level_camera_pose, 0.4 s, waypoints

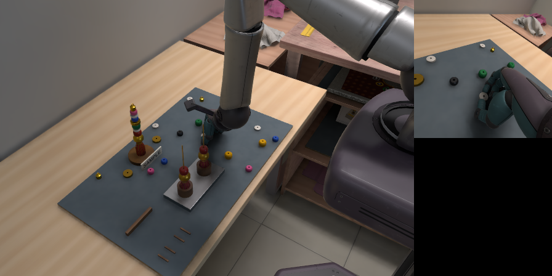R -15 746 798, -33 94 2, 7 0 100, 7, tips 18 31 106, 18 61 108, 6 44 72, -10 40 64, -21 39 58. Base. Camera 1512, 0 68 73, 100 1 0
R496687449467594502507500600007t500500500i500500500m500500500r500500500l500500500 B500500500

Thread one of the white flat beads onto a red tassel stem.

R498674445467594502507500600003t500502499i501496498m500500495r500500496l501500496 B500501500
